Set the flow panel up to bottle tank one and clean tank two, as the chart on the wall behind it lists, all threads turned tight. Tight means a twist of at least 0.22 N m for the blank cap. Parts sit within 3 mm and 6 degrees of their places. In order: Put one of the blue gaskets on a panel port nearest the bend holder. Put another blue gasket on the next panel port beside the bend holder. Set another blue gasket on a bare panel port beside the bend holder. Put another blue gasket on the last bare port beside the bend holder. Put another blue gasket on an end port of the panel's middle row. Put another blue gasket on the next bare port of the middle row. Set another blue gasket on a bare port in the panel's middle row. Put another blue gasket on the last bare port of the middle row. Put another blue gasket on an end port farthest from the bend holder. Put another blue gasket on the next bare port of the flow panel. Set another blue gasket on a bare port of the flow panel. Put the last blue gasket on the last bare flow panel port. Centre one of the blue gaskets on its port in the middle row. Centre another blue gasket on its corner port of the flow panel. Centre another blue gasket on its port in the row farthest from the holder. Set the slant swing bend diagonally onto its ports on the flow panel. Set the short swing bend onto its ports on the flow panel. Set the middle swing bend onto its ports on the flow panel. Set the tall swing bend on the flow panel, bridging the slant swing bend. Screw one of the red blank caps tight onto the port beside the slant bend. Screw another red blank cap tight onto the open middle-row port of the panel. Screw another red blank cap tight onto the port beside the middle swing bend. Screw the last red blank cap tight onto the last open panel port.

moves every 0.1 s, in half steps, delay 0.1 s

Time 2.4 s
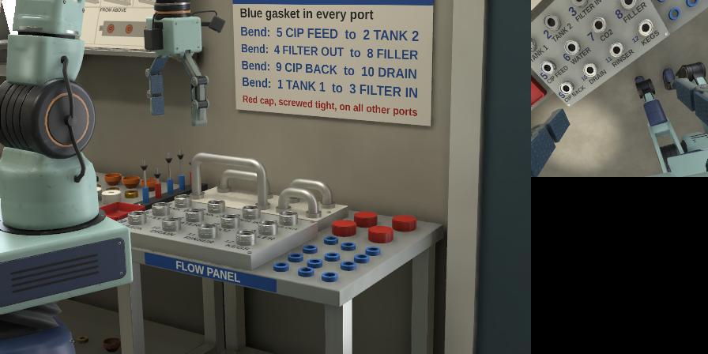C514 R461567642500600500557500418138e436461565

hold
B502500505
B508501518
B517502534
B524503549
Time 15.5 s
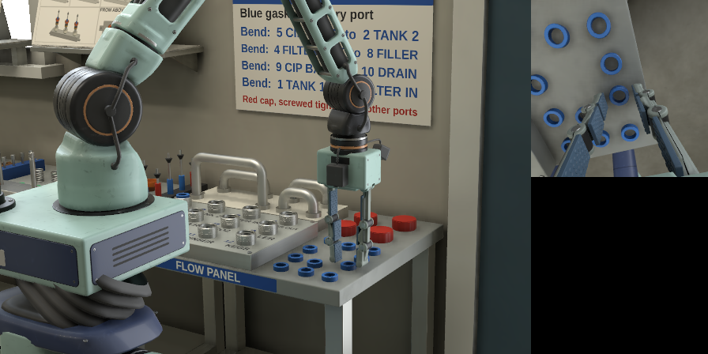C514 R535624618500600500583500444039e492481595

R500506500
hold
hold
R500500500500500500461
hold
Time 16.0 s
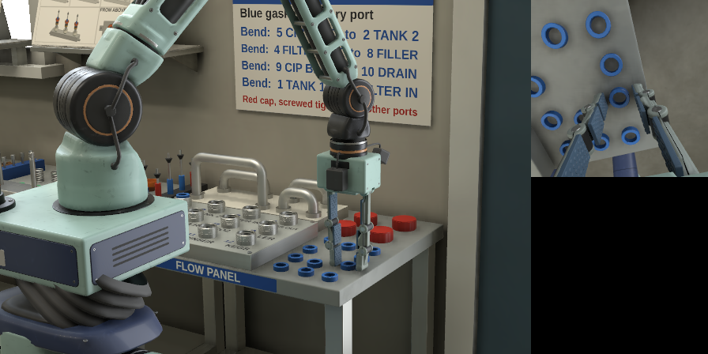C514 R535625618500600500583500444039e493482595

hold
hold
hold
hold
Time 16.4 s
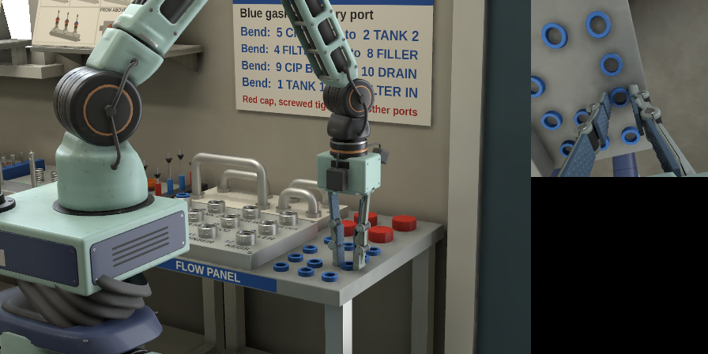C514 R535625618500600500583500444027e493482595

R500498500
R497486503
R491472510
R471462532
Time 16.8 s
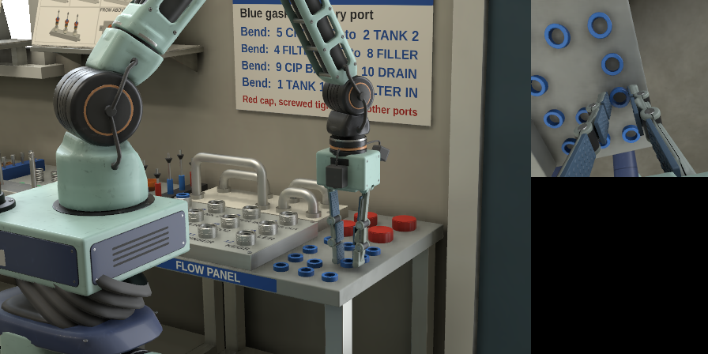C514 R535622619500600500583500444027e490480595

R453458554
R440462571
R433468575
R432474579
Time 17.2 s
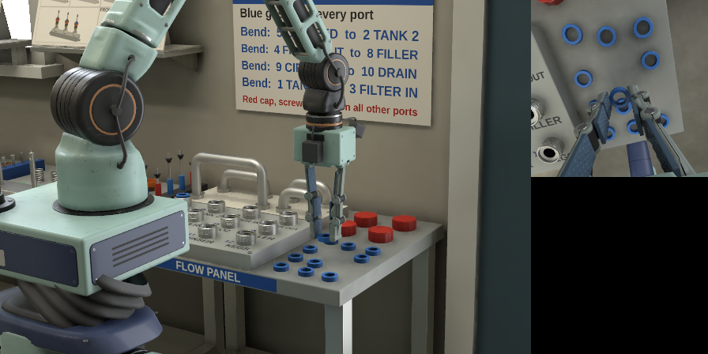C514 R524614632501600500583499444027e482475598

R432476579
R429478581
R430482579e472498521
R429486582
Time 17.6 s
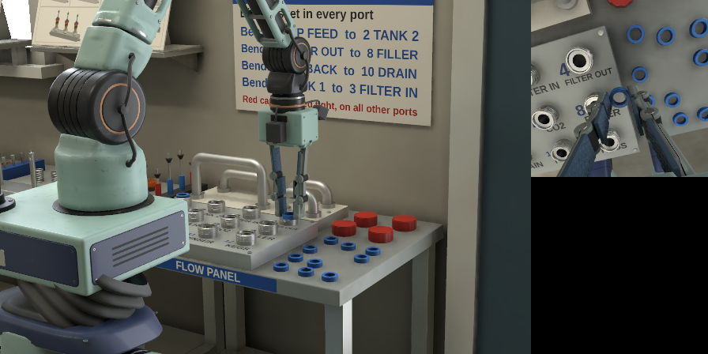C514 R509609649501600500583499444027e472473604

R431488581
R431488581
R431490581
R429494582
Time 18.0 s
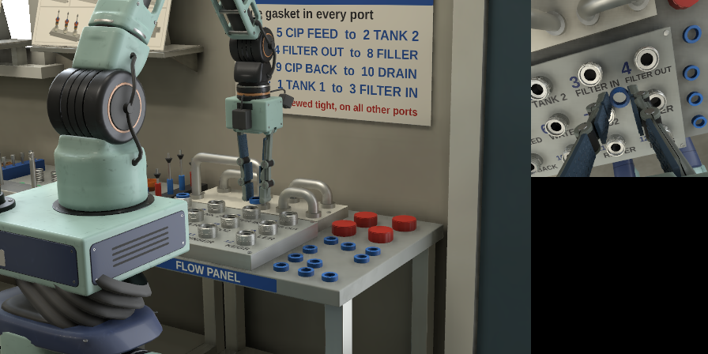C514 R493606667500600500583499444027e466474611

R429500582
R434508578
R440514569
R459522545
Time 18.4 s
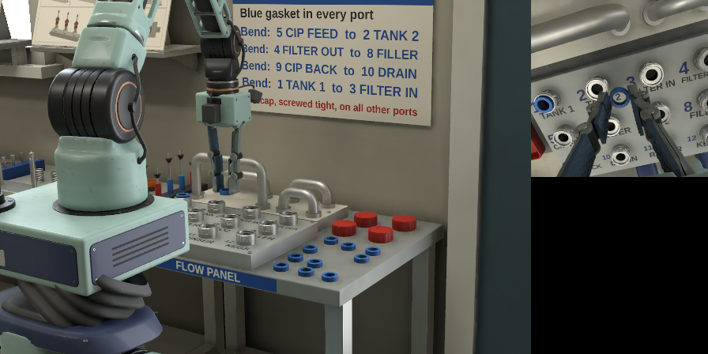C514 R478607685500600499583499444027e460478620

R482524522
R496514507
R499504502
hold
